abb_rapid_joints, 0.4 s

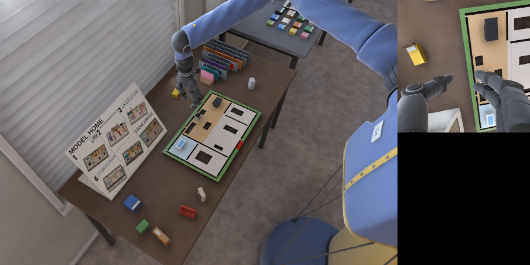R joints 95 42 -117 84 -70 8 -19, 821 -373 101, -7 -1 -100, -88 47 6, 45, tips 0 -35 177, 15 33 178, -15 33 178. Torso joints 801. Base. Camera 526 592 1285, 14 -55 -82, -97 -26 1
MoveAbsJ [94.8,41.6,-116.9,84.4,-70.2,7.9,-19.0], vmax, fine, tool0;
g_MoveTo 44.9;
Set_thumb [0.0,-34.6,176.7];
Set_index [15.2,32.8,178.3];
Set_middle [-15.2,32.7,177.9];
Set_torso [801.2];
Set_base [0.0,0.0,0.0];

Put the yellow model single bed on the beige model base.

MoveAbsJ [95.0,39.5,-120.4,70.5,-67.8,13.1,-44.6], vmax, fine, tool0;
Set_thumb [0.0,-34.7,176.6];
Set_index [15.2,33.1,178.3];
Set_middle [-15.2,32.8,177.8];
